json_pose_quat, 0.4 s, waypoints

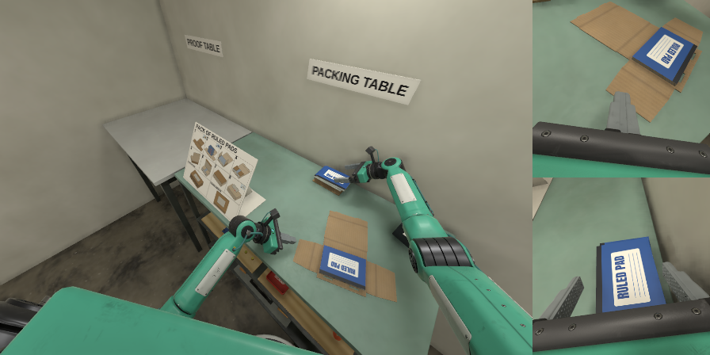R 850 -200 991, 38 72 -58, 88 -47 -1, 110. L 487 -6 949, 28 -77 -57, -94 -34 0, 0. Base. Camera 136 16 1592, 71 15 -69, 20 -98 0
{"right": {"position": [0.850, -0.200, 0.991], "rotation": [0.240, -0.764, -0.453, -0.392], "gripper": 0.110}, "left": {"position": [0.487, -0.006, 0.949], "rotation": [0.266, 0.725, -0.512, 0.377], "gripper": 0.000}, "base": [0.000, 0.000, 0.000]}

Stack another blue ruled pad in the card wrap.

{"right": {"position": [0.866, -0.177, 0.961], "rotation": [0.240, -0.765, -0.450, -0.393]}, "left": {"position": [0.488, -0.005, 0.948]}}
